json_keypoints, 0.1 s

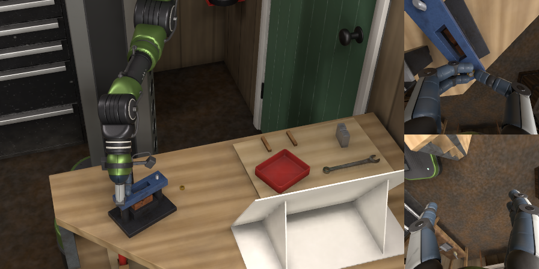R 661 -199 184, 0 0 -100, 100 0 0, 126, tips 0 -75 146, 12 74 147, -12 74 147. L 614 168 99, 0 0 -100, 99 10 0, 3, tips 0 12 129, 12 -6 130, -12 -9 131. Base. Camera 1667 448 1285, -74 -6 -67, -8 100 0
{"right": {"points": [661.1, -198.8, 304.3, 587.6, -198.8, 184.5, 733.7, -198.8, 184.0], "thumb": [0.0, -74.9, 145.6], "index": [11.5, 73.6, 146.7], "middle": [-11.5, 73.6, 146.7]}, "left": {"points": [614.2, 168.3, 218.7, 625.5, 169.1, 98.7, 602.8, 166.8, 98.7], "thumb": [0.0, 12.3, 128.7], "index": [11.5, -5.9, 130.1], "middle": [-11.5, -9.5, 130.6]}, "base": [0.0, 0.0, 0.000]}

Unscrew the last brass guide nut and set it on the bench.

{"right": {"points": [661.5, -198.3, 304.2, 587.9, -198.3, 184.5, 734.0, -198.3, 183.9]}, "left": {"points": [614.2, 169.4, 216.9, 623.3, 173.2, 96.9, 605.0, 165.1, 96.9], "thumb": [0.0, 4.6, 124.3], "index": [11.5, -2.0, 127.1], "middle": [-11.5, -1.6, 127.2]}, "base": [0.1, 0.0, 0.000]}
